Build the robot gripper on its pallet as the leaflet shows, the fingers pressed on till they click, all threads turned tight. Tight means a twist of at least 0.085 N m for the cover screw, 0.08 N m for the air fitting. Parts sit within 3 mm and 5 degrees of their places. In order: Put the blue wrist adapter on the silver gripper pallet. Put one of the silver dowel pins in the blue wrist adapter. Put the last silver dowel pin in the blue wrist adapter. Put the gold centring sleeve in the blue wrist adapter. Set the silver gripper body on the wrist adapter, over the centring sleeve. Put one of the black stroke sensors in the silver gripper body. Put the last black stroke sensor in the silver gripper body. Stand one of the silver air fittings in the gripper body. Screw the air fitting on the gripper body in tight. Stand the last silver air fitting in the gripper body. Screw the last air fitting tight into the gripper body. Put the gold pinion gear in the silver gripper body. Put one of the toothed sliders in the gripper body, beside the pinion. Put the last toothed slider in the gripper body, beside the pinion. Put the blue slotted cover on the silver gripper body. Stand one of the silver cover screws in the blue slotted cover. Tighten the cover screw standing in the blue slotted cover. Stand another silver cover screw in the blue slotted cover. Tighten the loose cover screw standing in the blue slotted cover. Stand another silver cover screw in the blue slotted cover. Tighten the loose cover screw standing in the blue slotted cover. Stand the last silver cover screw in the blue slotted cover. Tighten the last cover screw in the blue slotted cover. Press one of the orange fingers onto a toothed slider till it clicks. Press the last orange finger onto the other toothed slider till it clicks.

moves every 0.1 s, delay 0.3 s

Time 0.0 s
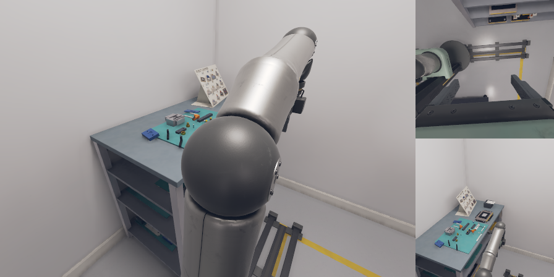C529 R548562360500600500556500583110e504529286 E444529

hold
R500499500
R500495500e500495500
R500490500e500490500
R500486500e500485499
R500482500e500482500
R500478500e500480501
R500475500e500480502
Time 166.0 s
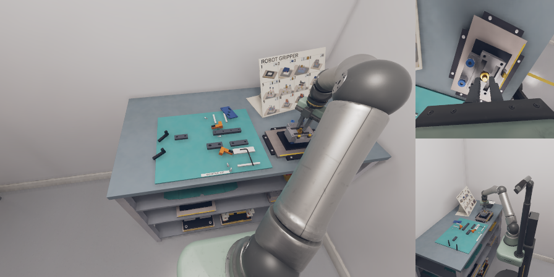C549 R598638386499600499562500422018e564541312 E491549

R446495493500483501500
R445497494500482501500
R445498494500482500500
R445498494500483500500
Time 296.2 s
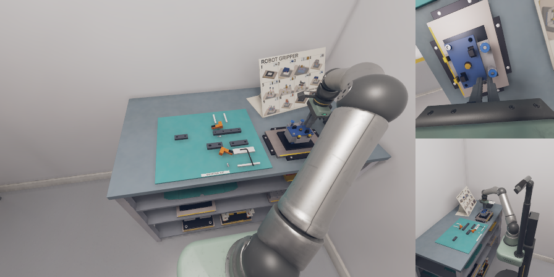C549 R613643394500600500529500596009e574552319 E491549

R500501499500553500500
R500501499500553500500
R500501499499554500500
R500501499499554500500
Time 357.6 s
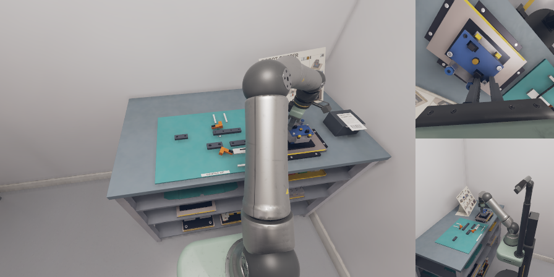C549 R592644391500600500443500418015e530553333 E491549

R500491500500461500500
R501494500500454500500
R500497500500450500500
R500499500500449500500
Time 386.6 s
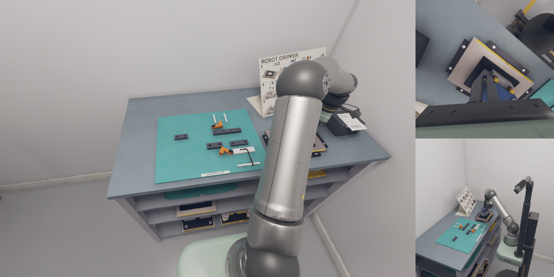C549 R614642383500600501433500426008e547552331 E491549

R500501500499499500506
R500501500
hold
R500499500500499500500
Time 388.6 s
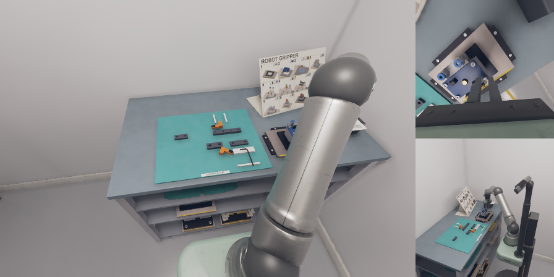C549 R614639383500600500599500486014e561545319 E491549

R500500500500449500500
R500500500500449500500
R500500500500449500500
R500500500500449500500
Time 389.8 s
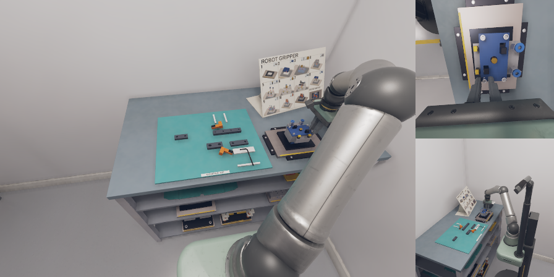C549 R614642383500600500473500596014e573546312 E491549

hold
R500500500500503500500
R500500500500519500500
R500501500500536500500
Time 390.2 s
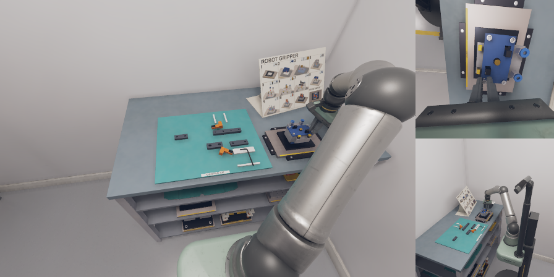C549 R614642383500600500469500595008e573546312 E491549

R500501500500548500500
R500501500500554500500
R500501500500557500500
R500501500500557500500
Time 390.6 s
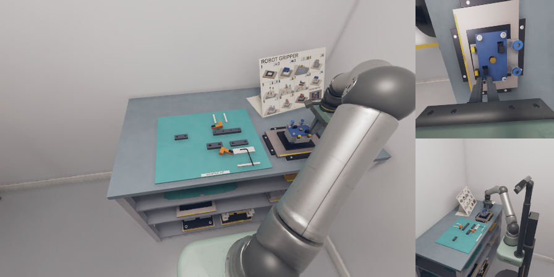C549 R614642383500600500517500599008e570546314 E491549

R500501500499557500500
R500501500499557500500
R500501500500558500500
R500501500500558500500
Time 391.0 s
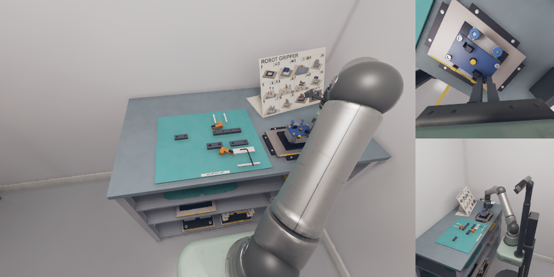C549 R614642383500600500586500550008e565546318 E491549

R500501500500557500500
R500501500500557500500
R500501500500557500500
R500501500500557500500
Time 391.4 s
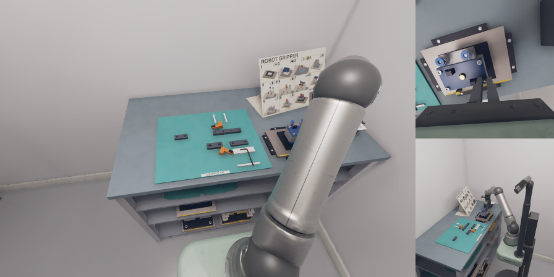C549 R614642383500600500597500476008e559547322 E491549

R500501500500558500500
R500502500500558500500
R500502500500557500500
R500502500500556500500e486508512
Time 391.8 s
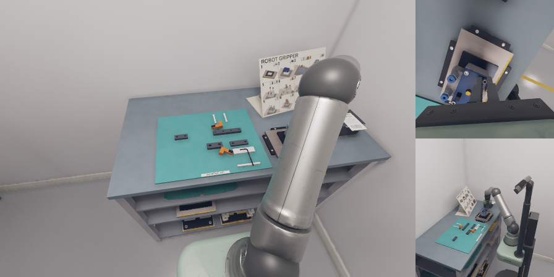C549 R614642383500600500533500406008e554548326 E491549

R500502500500551500500
R500502500500543500500
R500501500500525500500
R500501500500508500500
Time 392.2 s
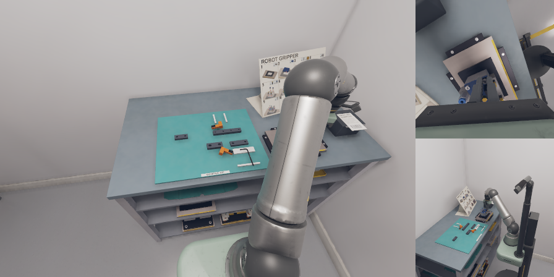C549 R614642383500600500460500409008e548552330 E491549

hold
hold
R500501500500500500510
R500501500500500500506
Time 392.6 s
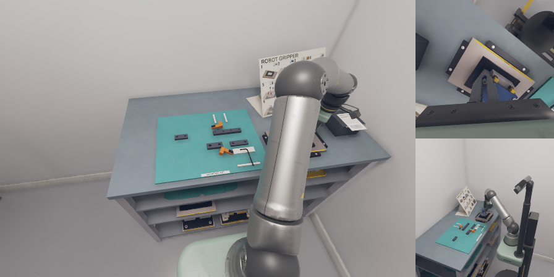C549 R614642383500600500433500426008e547552331 E491549

hold
hold
R500499500500496500500
R500496500500490500500
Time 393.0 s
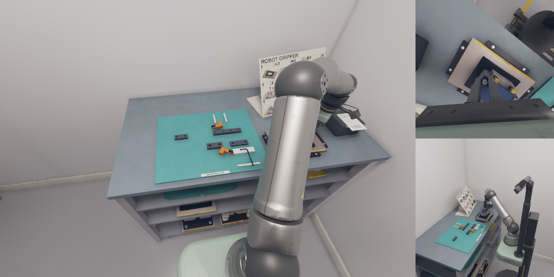C549 R614643383500600500433500426014e547552331 E491549

R500493500500479500500
R500493499500466500500
R500495500500457500500
R500497500500452500500
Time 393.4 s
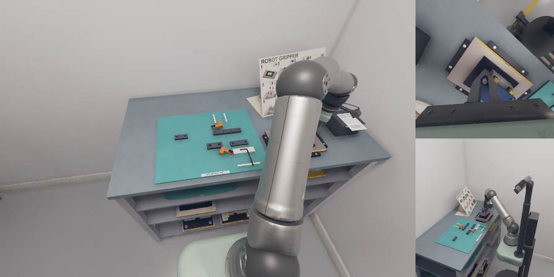C549 R614641383500600500447500415014e548551330 E491549

R500498500500449500500
R501499500500449500500
R500500500500449500500
R500500500500449500500
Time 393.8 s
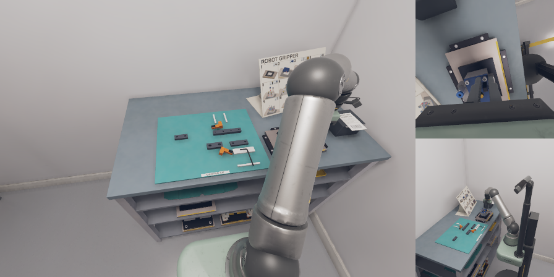C549 R614640383500600500515500401014e552548326 E491549

R500499500500449500500
R500500500500449500500
R500500500500449500500
R500500500500449500500
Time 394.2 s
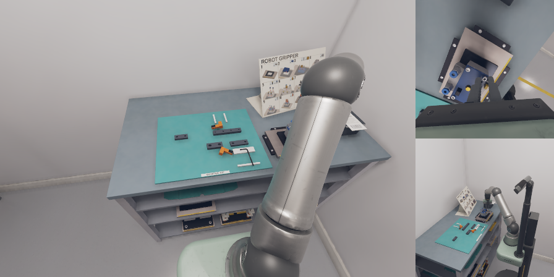C549 R614639383500600500586500449014e558546322 E491549

R500500500500449500500e508499495
R500500500500449500500
R500499500500449500500
R500499500500449500500
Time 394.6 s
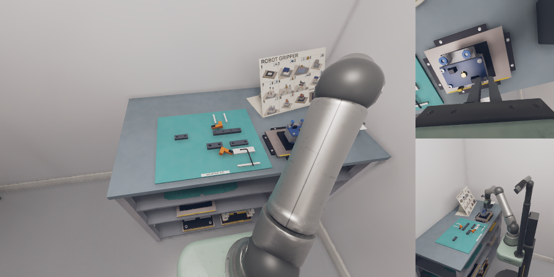C549 R614640383500600500597500525014e562545319 E491549

R500500500500449500500
R500500500500449500500
R500502500500451500500
R500505500501452500500
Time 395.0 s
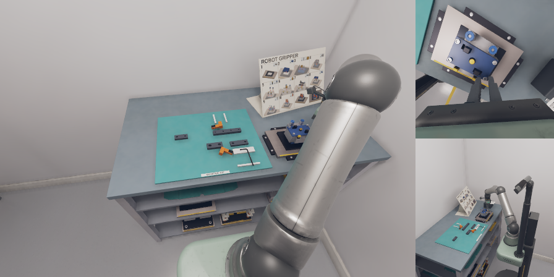C549 R614639383500600500559500581014e567545315 E491549

R500507500500459500500
R500507500500469500500
R499505501500479500500
R500503500500487500500
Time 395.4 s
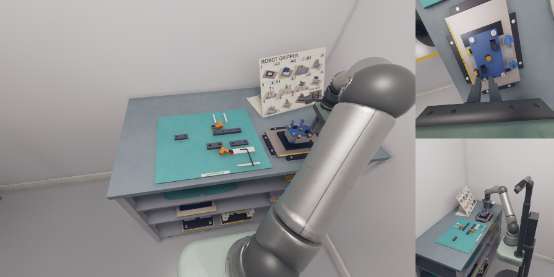C549 R614641383500600500492500600014e571545313 E491549

R500501500500493500486
hold
hold
hold
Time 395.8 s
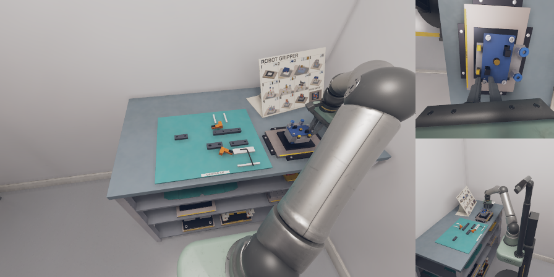C549 R614643383500600500469500595009e573546312 E491549

R500500500500510500500
R500500500500527500500
R500501500500542500500
R500501500500552500500
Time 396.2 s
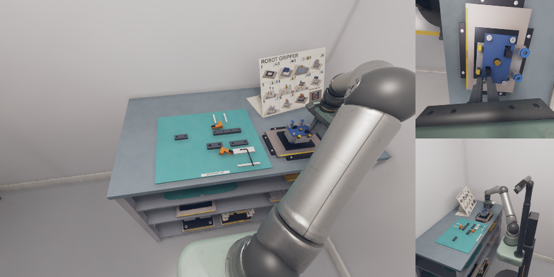C549 R614643383500600500475500597008e573546312 E491549

R500501500500556500500
R500501500500557500500
R500501500500557500500
R500501499500558500500
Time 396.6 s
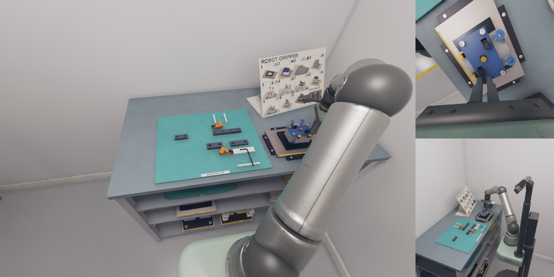C549 R614643383500600500547500588008e568546315 E491549

R500501499500558500500
R500501499499557500500
R500501500499557500500
R500501500500558500500e485505512
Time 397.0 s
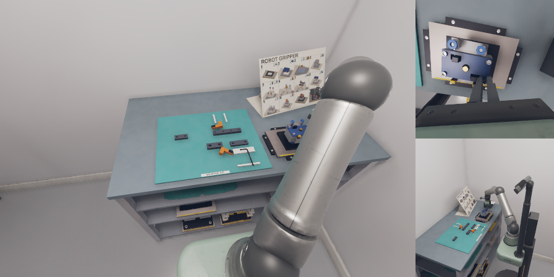C549 R614643383500600501600500509008e563546319 E491549

R500501500500557500500
R500501500500557500500
R500501500500558500500
R500501500500558500500
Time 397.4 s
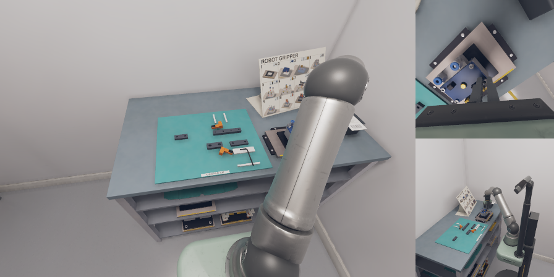C549 R614642383500600500578500437008e557548324 E491549

R500501500500557501500
R500501500500557500500
R500501500500554500500
R500501500500548500500
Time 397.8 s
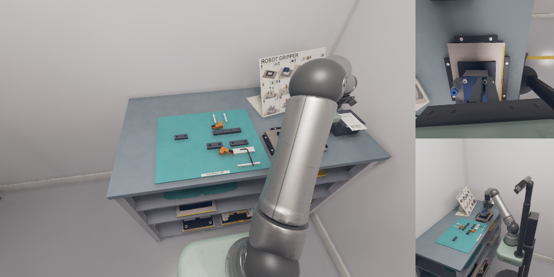C549 R614642383500600500490500401008e551550328 E491549

R500501500500534500500
R500501500500516500500
hold
hold
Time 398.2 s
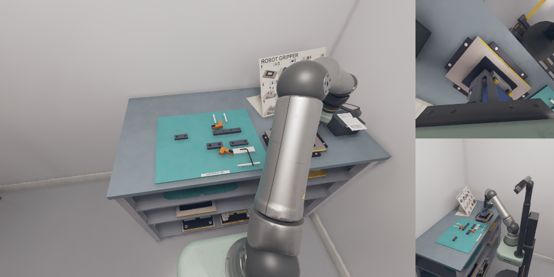C549 R614642383500600500434500425008e547552331 E491549

R500501500500500500510
R500501500500500500506
R499500500500498500500
R499497500500493500500
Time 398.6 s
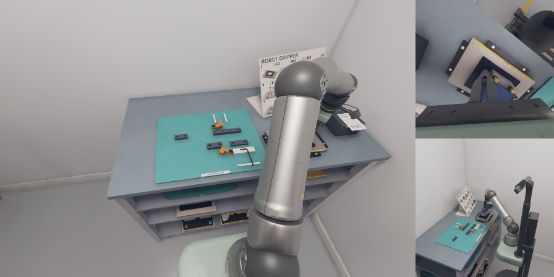C549 R614643383500600500433500426018e547553332 E491549

R500494500500485500500
R501493500500472500500
R501494500500461500500
R500496500500454500500
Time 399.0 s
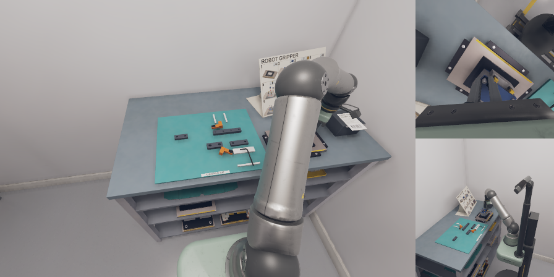C549 R614641383500600500442500419014e548552331 E491549

R500498500500450500500e507494493
R500499500500449500500
R500499500500449500500
R500499500500449500500
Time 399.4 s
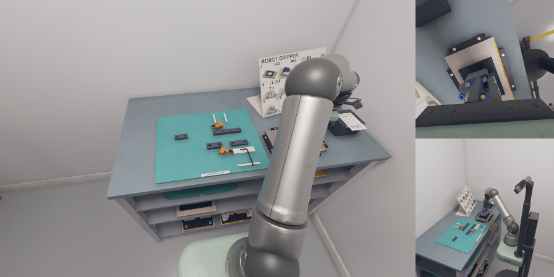C549 R614640383500600500506500400014e551549327 E491549

R500500500500449500500
R500500500500449500500
R500500500500449500500
R500500500500449500500
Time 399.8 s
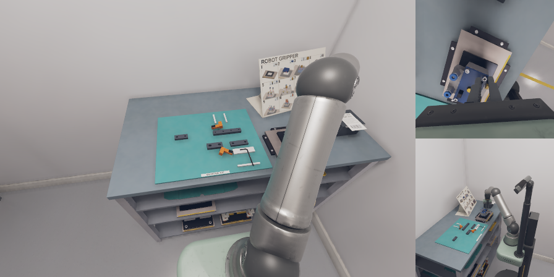C549 R614640383500600500581500441014e556547323 E491549

R500500500500449500500
R500500500500449500500
R500500500500449500500
R500499500501449500500
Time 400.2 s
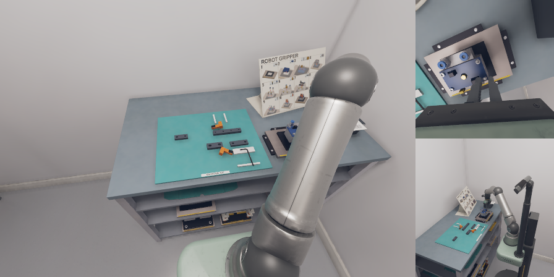C549 R614640383500600500600500505014e561546319 E491549

R500499500501449500500
R500500500500449500500
R500501500500450500500
R500503500500451500500
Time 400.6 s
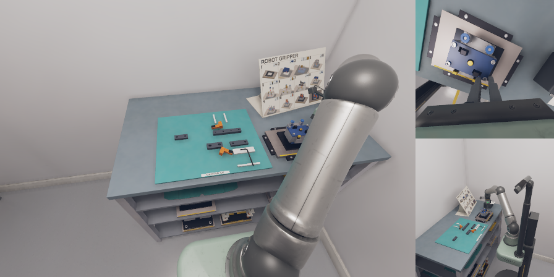C549 R614640383500600500559500581014e566545316 E491549

R500506500500454500500
R500507501500464500500
R500506500500474500500
R500504500500483500500
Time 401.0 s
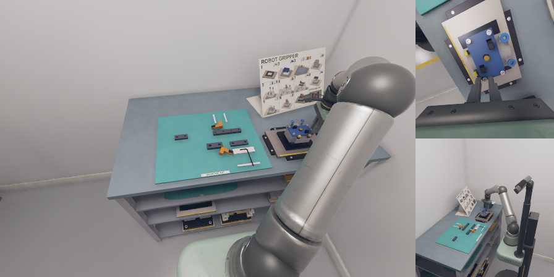C549 R614641383500600500499500600014e571545313 E491549

R500503500500490500486
R500501500
hold
hold
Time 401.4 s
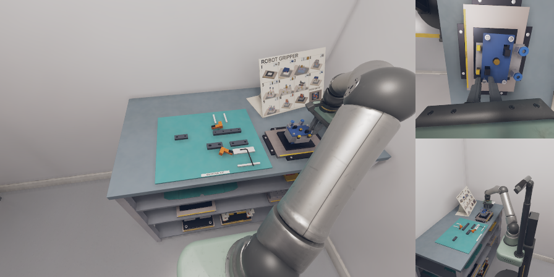C549 R614643383500600500470500595009e573546312 E491549

R500500500500503500500
R500501500500518500500
R500501500500536500500
R500501500500548500500
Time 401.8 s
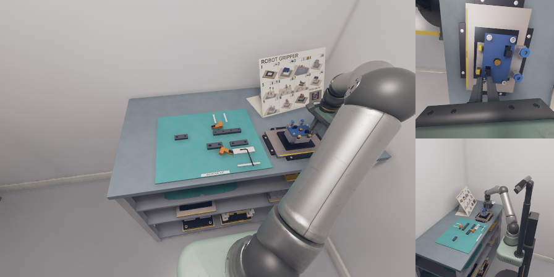C549 R614643383500600500471500596008e573546312 E491549

R500501500500554500500e485500510
R500501500500557500500
R500501500500557500500
R500501500500558500500
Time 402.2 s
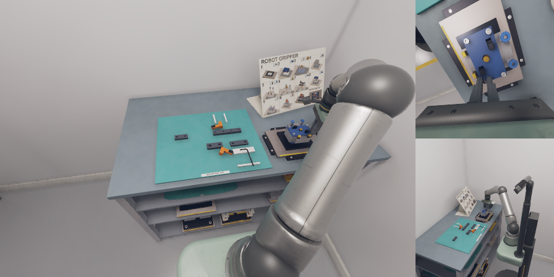C549 R614643383500600500537500593008e568546315 E491549

R500501500499558500500
R500501500499557500500
R500502500500557500500
R500502500500557500500
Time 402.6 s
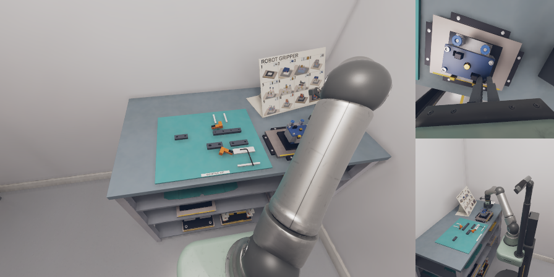C549 R614643383500600500595500530008e563546319 E491549

R500502500500558500500
R500502500500558500500
R500502500500557500500
R500502500499557500500
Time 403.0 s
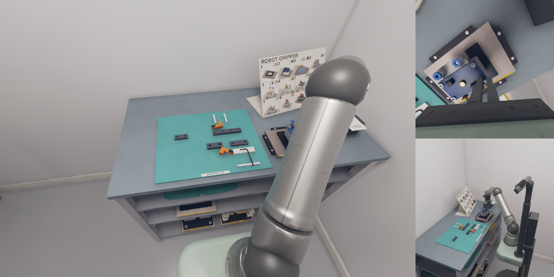C549 R614643383500600501577500437008e557547323 E491549

R500502500500557501500
R500502500500558500500e486508512
R500502499500557500500
R500502499500551500500
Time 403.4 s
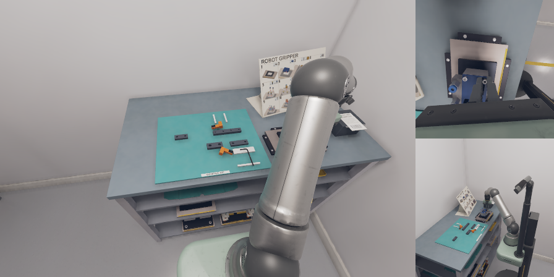C549 R614643383500600500512500401008e552550327 E491549

R500502499499543500500
R500502499499525500500
R500502499500508500500
hold
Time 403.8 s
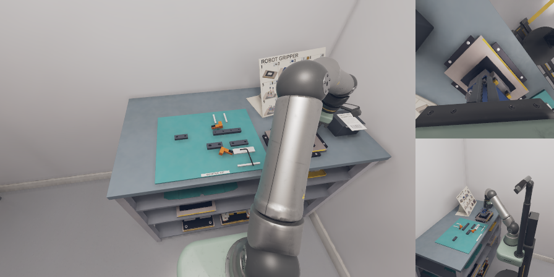C549 R614643383500600500439500421008e547553332 E491549

hold
R500502499499500500510
R500502499499500500506
R500501500500499500500
